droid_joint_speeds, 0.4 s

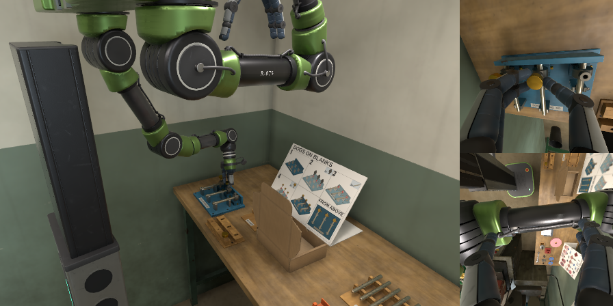R joints 0 78 130 0 112 0, 261 -219 1630, 0 0 -100, 100 0 0, 126, tips 0 -75 146, 12 74 147, -12 74 147. L joints 10 20 66 22 -98 60, 575 296 940, 9 23 -97, -34 -91 -25, 17, tips 0 18 145, 12 -16 146, -12 -16 146. Torso joints 835. Base. Camera -189 -737 1642, 55 74 -39, 80 -60 0

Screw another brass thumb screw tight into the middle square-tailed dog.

[0.00, 0.00, 0.00, 0.00, 0.00, 0.00, 0.00, 0.000, 0.000, 0.000, 0.000, 0.000, 0.000, 0.000, 0.000, 0.000, -0.04, 0.03, -0.05, -0.87, -0.35, -2.18, 0.98, 0.000, 0.000, 0.000, 0.000, 0.000, 0.000, 0.000, 0.000, 0.000, 0.000, 0.000, 0.000, 0.000]
